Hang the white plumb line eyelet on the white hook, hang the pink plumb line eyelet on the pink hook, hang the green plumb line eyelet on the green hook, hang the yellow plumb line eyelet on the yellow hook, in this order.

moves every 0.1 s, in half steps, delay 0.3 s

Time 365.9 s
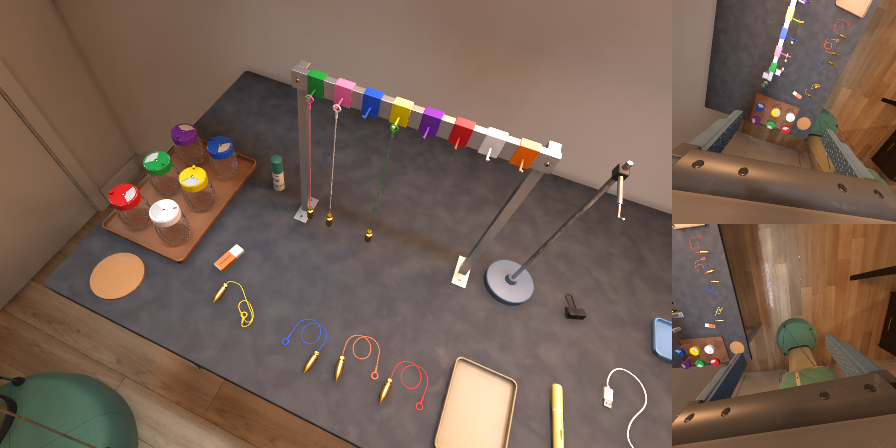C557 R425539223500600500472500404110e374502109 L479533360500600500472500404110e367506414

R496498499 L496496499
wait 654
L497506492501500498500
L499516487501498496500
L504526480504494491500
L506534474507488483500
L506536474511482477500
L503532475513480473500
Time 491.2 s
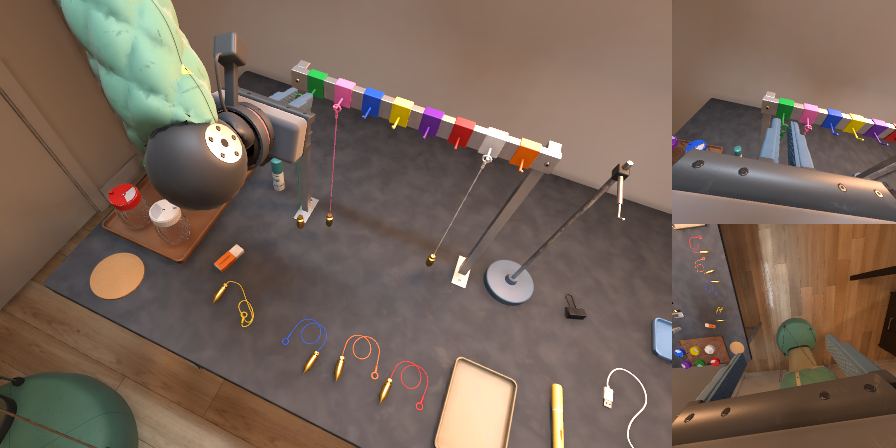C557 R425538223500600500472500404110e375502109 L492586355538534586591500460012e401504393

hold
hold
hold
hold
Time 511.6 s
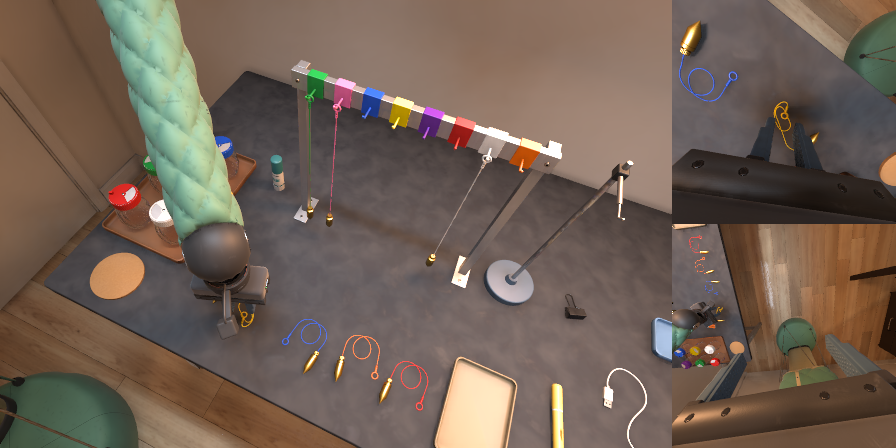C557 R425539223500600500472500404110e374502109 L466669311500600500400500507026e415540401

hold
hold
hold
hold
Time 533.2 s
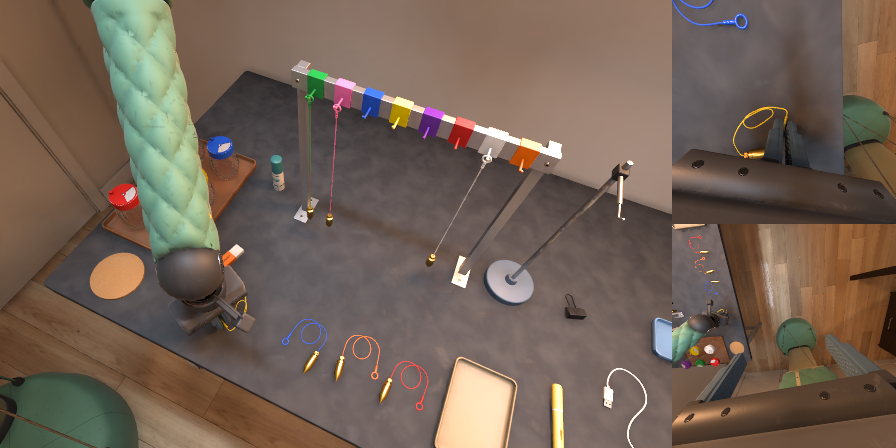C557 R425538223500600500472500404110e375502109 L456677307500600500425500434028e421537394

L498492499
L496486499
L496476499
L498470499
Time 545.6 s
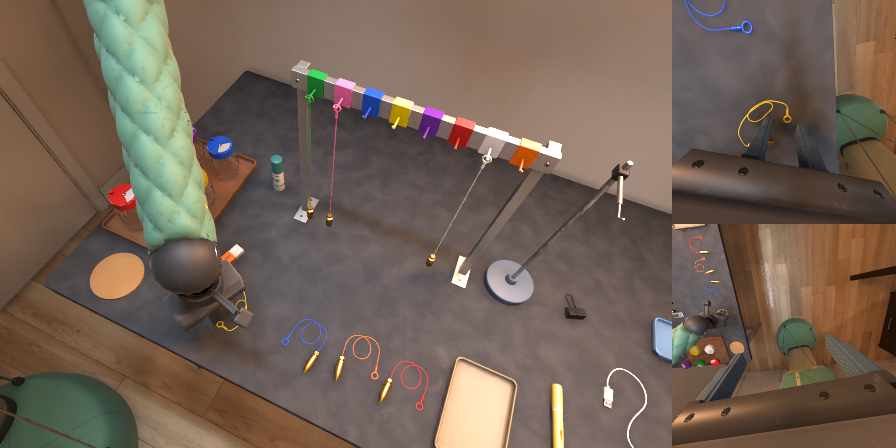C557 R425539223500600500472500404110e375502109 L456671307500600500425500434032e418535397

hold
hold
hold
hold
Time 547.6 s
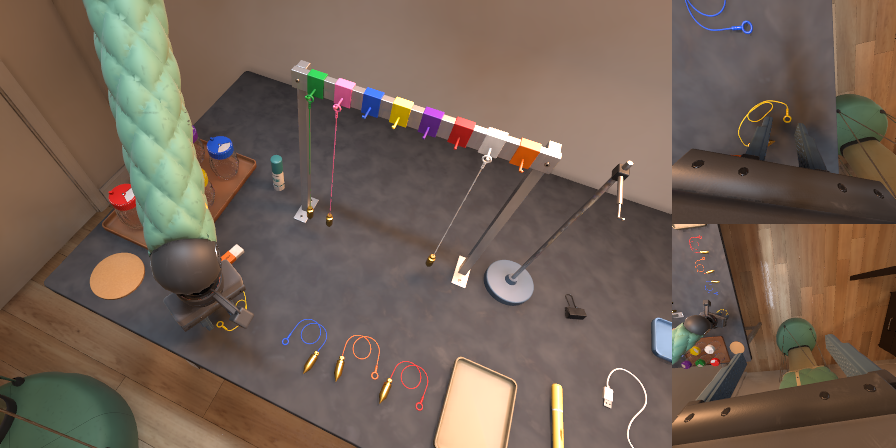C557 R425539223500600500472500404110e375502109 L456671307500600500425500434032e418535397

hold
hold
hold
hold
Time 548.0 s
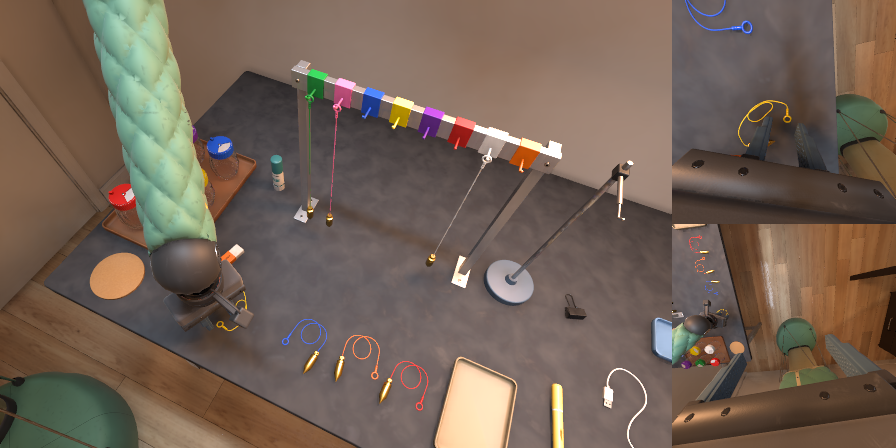C557 R425539223500600500472500404110e375502109 L456671307500600500425500434032e418535397

hold
hold
hold
hold
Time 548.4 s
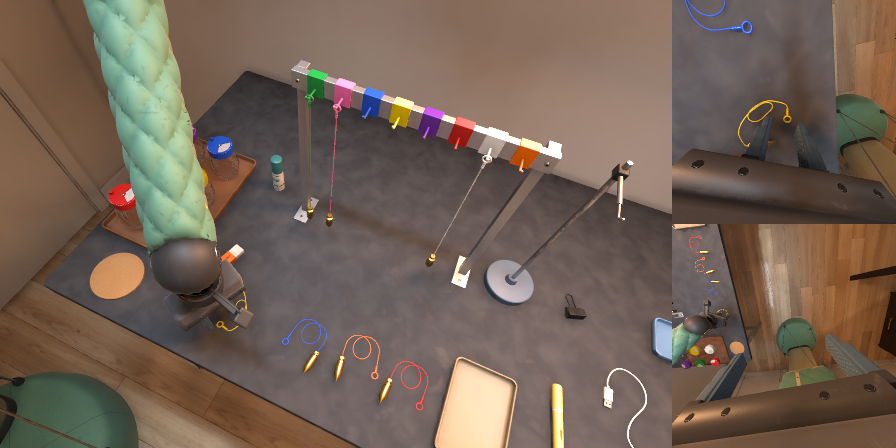C557 R425539223500600500472500404110e375502109 L456671307500600500425500434032e418535397

hold
hold
hold
hold
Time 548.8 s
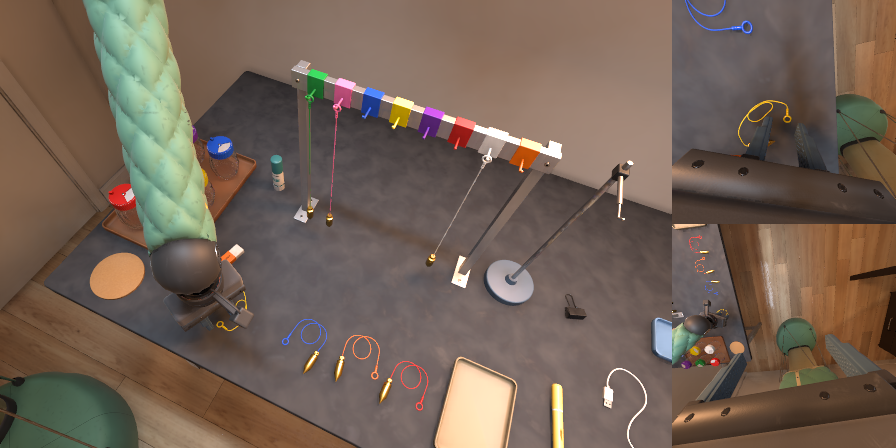C557 R425539223500600500472500404110e375502109 L456671307500600500425500434032e418535397

hold
hold
hold
hold
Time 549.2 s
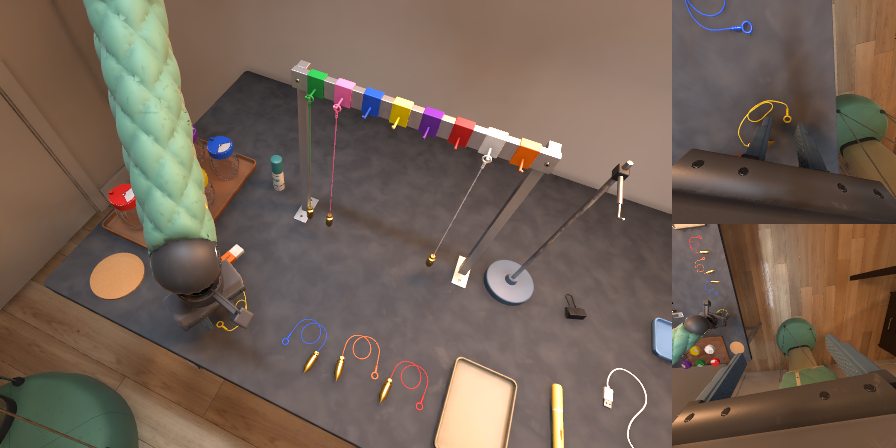C557 R425539223500600500472500404110e375502109 L456671307500600500425500434032e418535397

hold
hold
hold
hold
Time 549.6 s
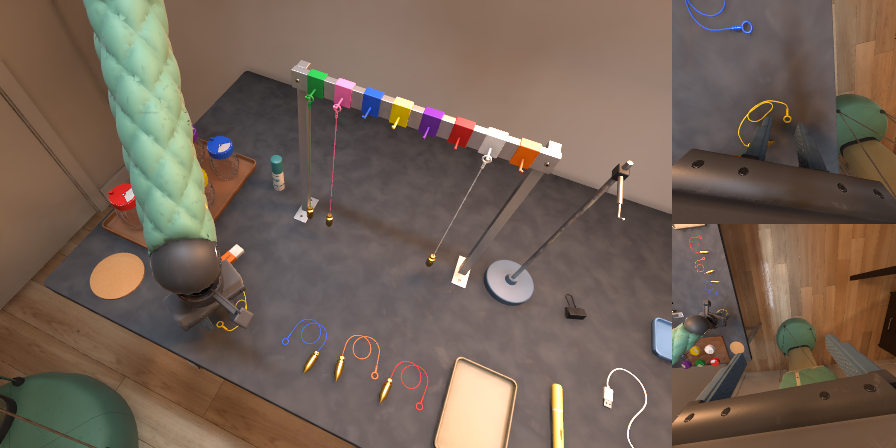C557 R425539223500600500472500404110e375502109 L456671307500600500425500434032e418535397

hold
hold
hold
hold
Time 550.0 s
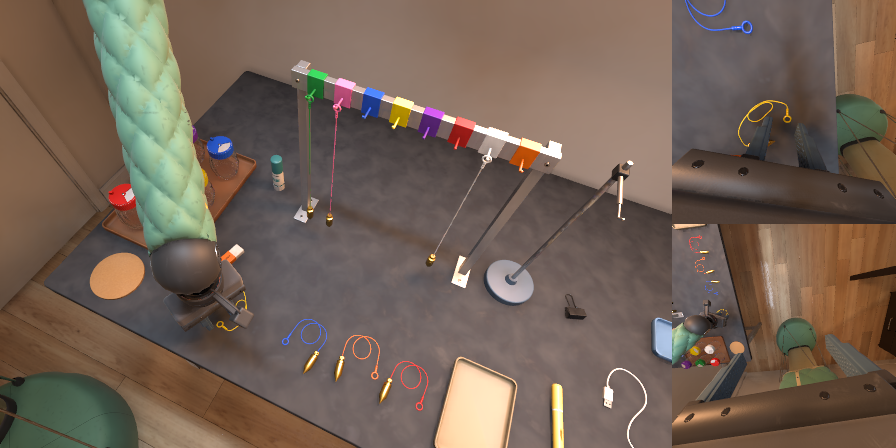C557 R425539223500600500472500404110e375502109 L456671307500600500425500434032e418535397

hold
hold
hold
hold
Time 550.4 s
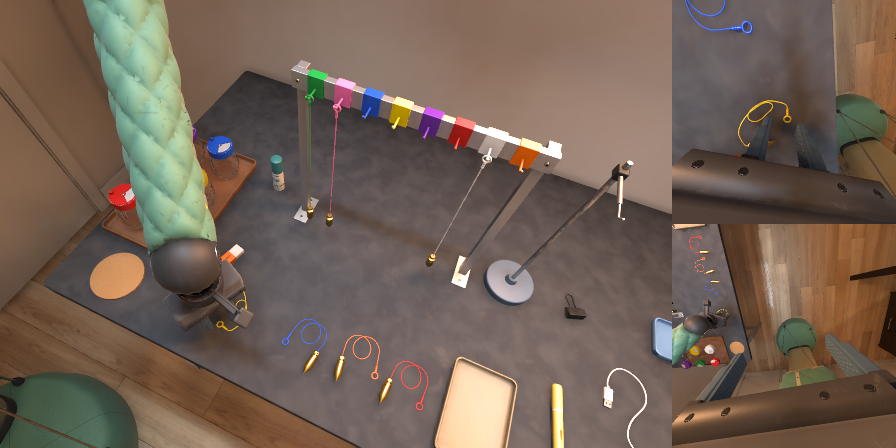C557 R425539223500600500472500404110e375502109 L456671307500600500425500434032e418535397

hold
hold
hold
hold
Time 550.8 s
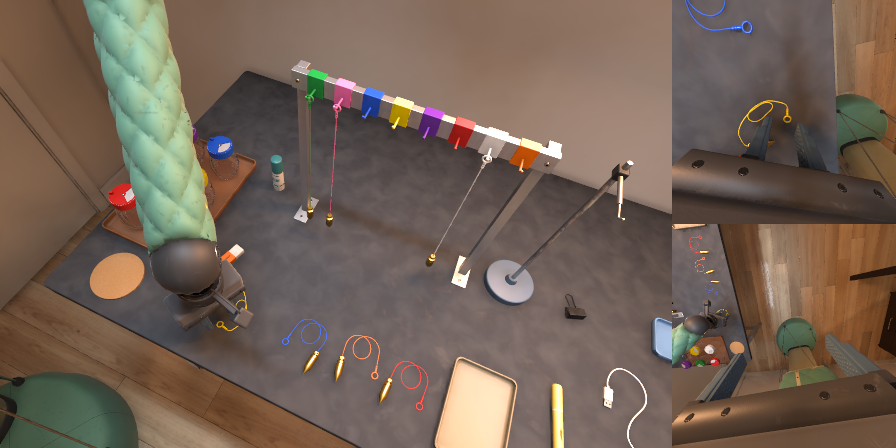C557 R425539223500600500472500404110e375502109 L456671307500600500425500434032e418535397

hold
hold
hold
hold
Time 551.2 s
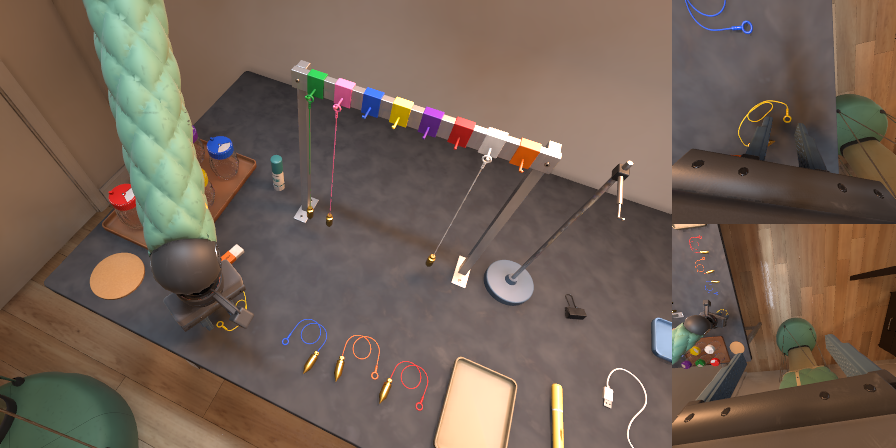C557 R425539223500600500472500404110e375502109 L456671307500600500425500434032e418535397

hold
hold
hold
hold
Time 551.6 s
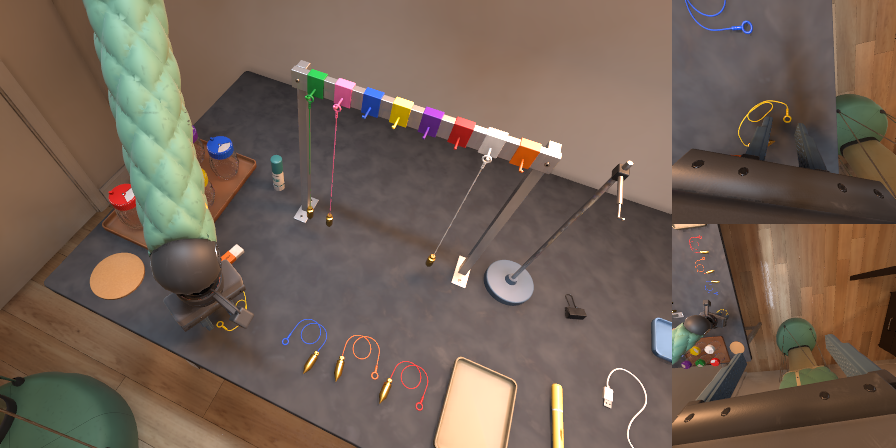C557 R425539223500600500472500404110e375502109 L456671307500600500425500434032e418535397

hold
hold
hold
hold
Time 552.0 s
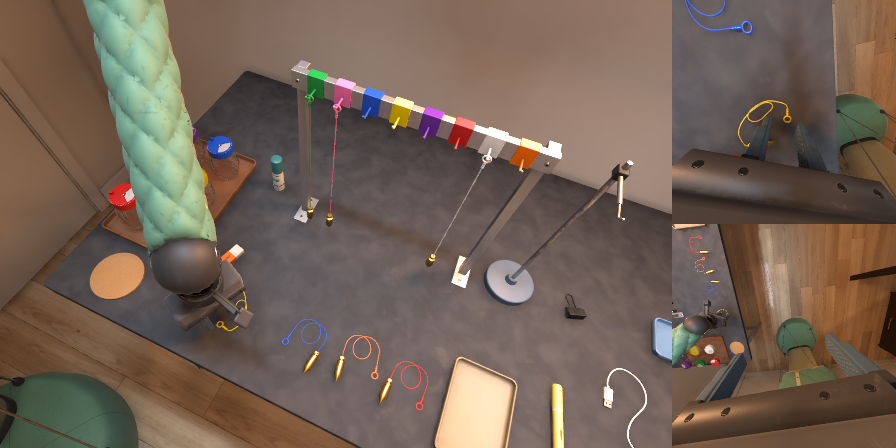C557 R425538223500600500472500404110e375502109 L456671307500600500425500434032e418535397

hold
hold
hold
hold
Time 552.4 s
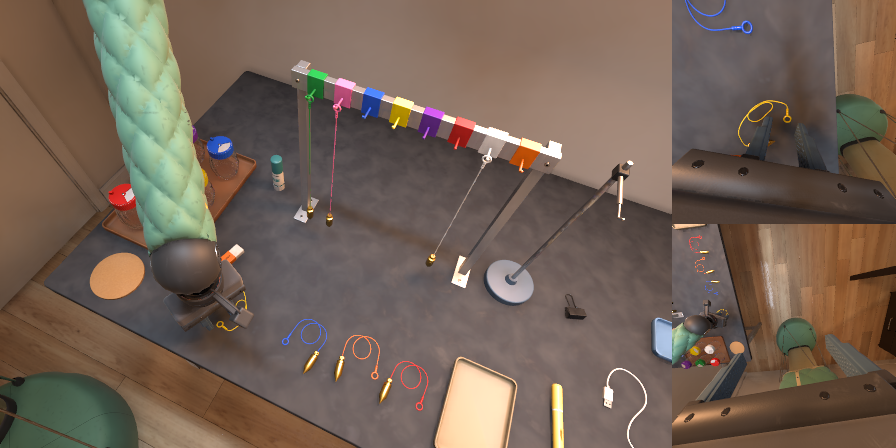C557 R425539223500600500472500404110e375502109 L456671307500600500425500434032e418535397

hold
hold
hold
hold
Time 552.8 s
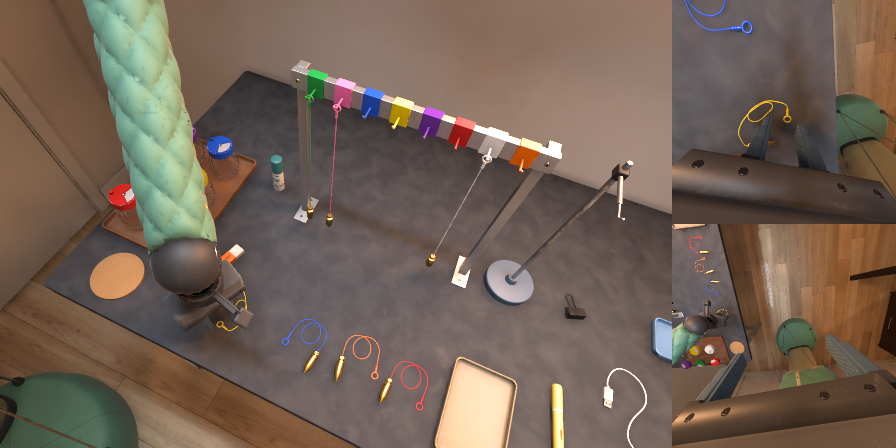C557 R425539223500600500472500404110e375502109 L456671307500600500425500434032e418535397

hold
hold
hold
hold
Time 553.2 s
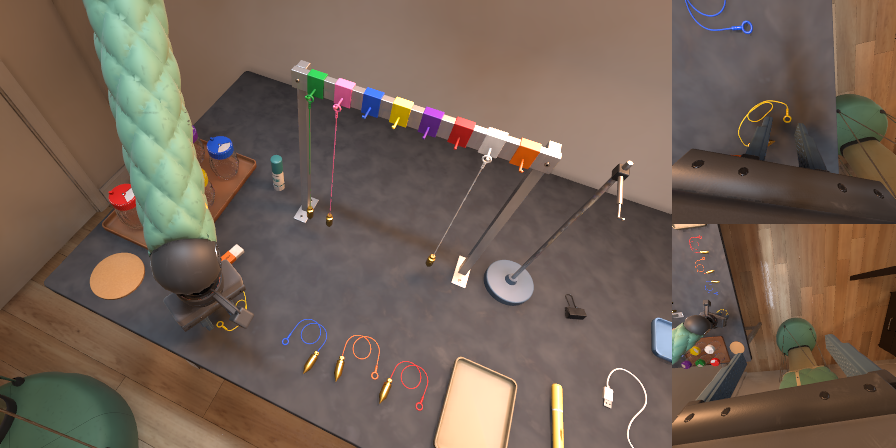C557 R425539223500600500472500404110e375502109 L456671307500600500425500434032e418535397

hold
hold
hold
hold
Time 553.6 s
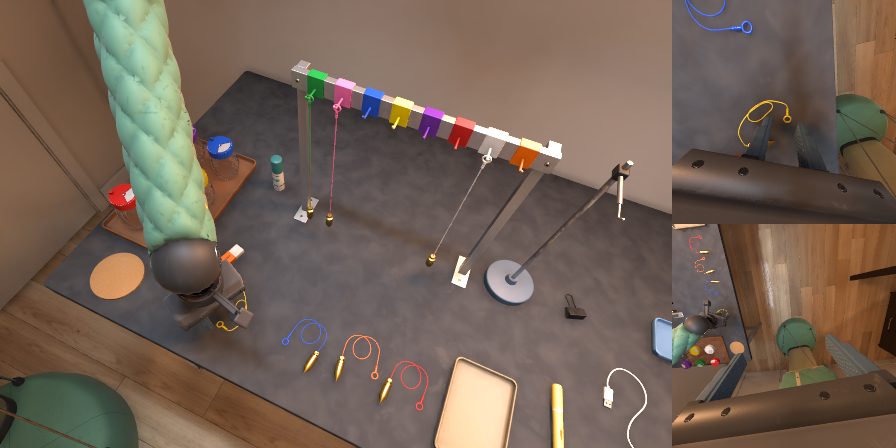C557 R425539223500600500472500404110e375502109 L456671307500600500425500434032e418535397

hold
hold
hold
hold
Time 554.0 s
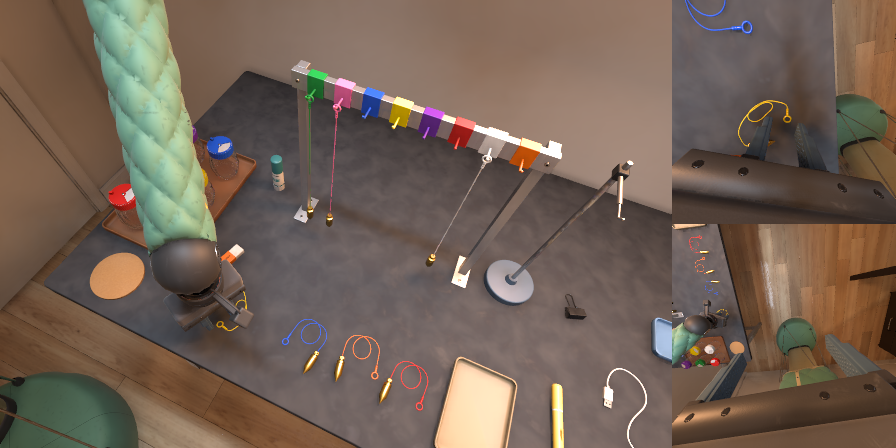C557 R425539223500600500472500404110e375502109 L456671307500600500425500434032e418535397

hold
hold
hold
hold
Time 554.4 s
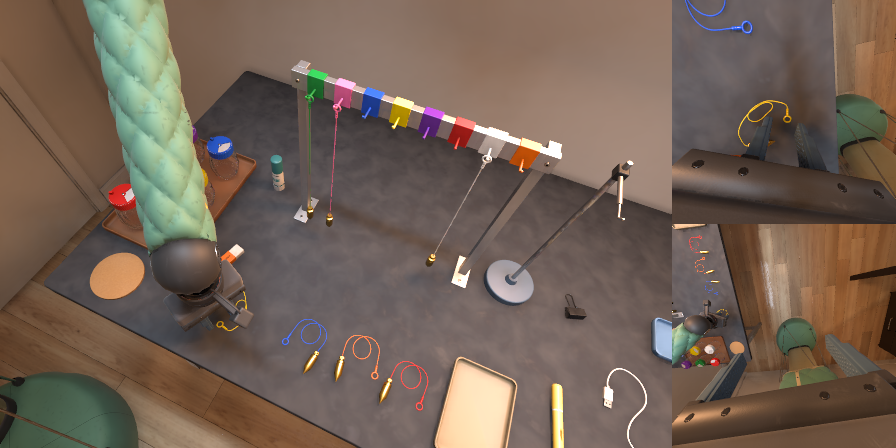C557 R425539223500600500472500404110e375502109 L456671307500600500425500434032e418535397

hold
hold
hold
hold
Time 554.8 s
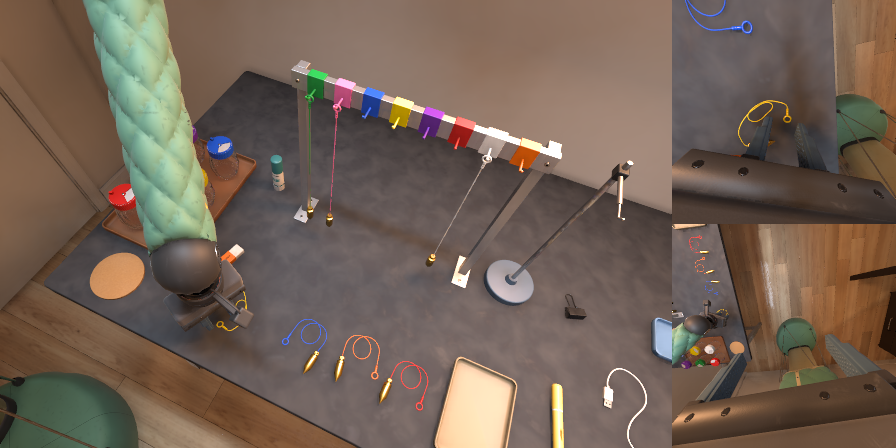C557 R425539223500600500472500404110e375502109 L456671307500600500425500434032e418535397

hold
hold
hold
hold
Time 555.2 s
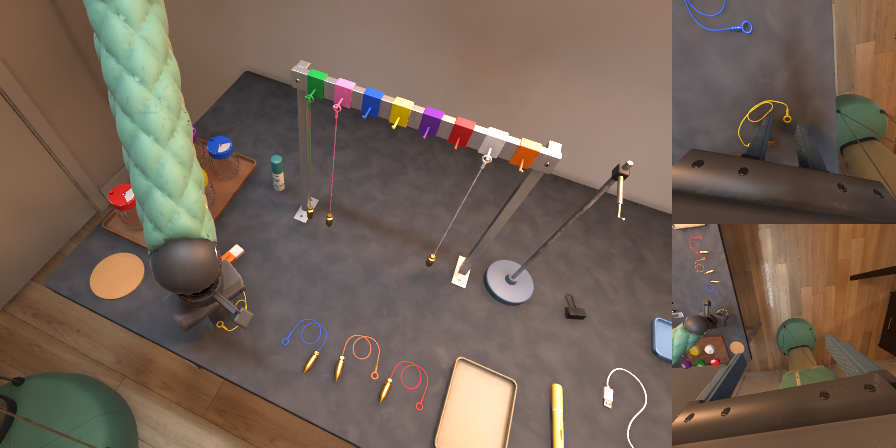C557 R425539223500600500472500404110e375502109 L456671307500600500425500434032e418535397

hold
hold
hold
hold
